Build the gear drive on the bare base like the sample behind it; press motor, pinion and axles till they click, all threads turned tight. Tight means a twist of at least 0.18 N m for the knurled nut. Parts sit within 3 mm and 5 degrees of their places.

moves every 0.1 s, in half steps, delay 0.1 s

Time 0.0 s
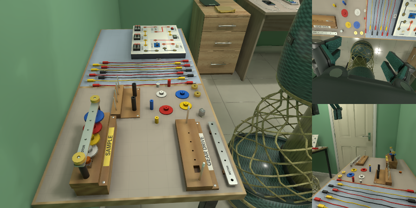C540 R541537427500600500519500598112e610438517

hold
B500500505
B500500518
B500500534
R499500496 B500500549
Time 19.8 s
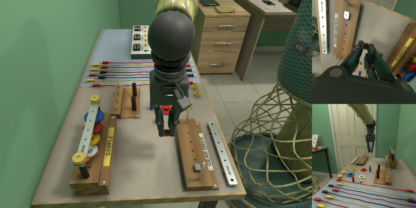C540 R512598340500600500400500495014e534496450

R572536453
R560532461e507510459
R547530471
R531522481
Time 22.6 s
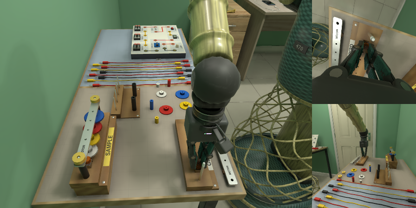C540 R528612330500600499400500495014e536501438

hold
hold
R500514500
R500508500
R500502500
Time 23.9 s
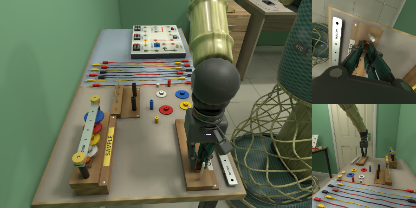C540 R528612330500600500400500495014e536500438

hold
hold
hold
R502494501
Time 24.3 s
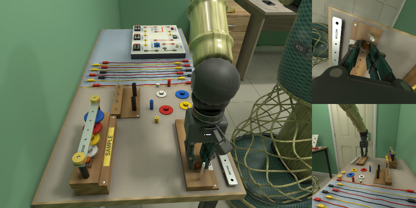C540 R528612330500600500400500495025e536500438

R500480500
R495468503
R483464515
R465466531501500498497e492490538
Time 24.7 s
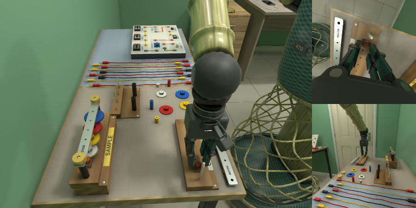C540 R527607330500600500400500495025e537497440

R444468547e485496553
R428474557500500500500e483498559
R424482562e485500560
R424486562e484506557
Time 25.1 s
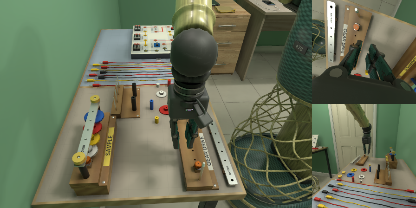C540 R514601341500600500400500495022e534496452

R424490562e485508553
R423492563e487508551
R424492562e488510550
R427494561e489512545
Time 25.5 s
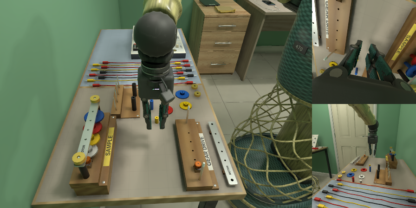C540 R497598355500600500400500495022e530499464

R424496562e490514544
R424498562e491514542
R426500559e491516536
R436500553e492516529
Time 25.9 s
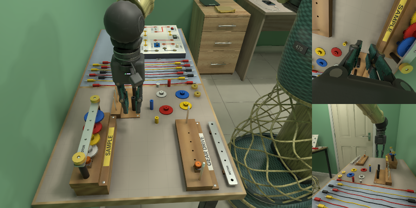C540 R480598369500600500400500495022e528502473

R445502545
R459504534
R475504521
R486502511
